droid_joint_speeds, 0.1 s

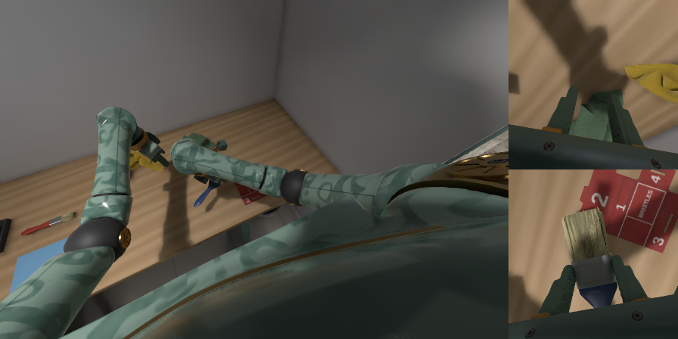R joints 36 -1 -52 84 64 -144 -17, 434 -40 102, 17 -26 -95, -84 -55 -1, 47. L joints 46 -3 -14 62 53 -121 -1, 570 131 129, 9 -10 -99, 84 55 2, 38. Torso joints 442. Base. Head -25 58. Camera 98 -29 644, 48 -22 -85, -42 -91 0

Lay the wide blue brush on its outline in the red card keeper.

[0.02, 0.00, -0.01, -0.04, -0.01, 0.04, -0.02, 0.67, 0.03, 0.00, -0.01, -0.06, -0.01, 0.04, -0.03, 0.66, 0.000, 0.014, 0.054, -0.60, 0.00, 0.00]
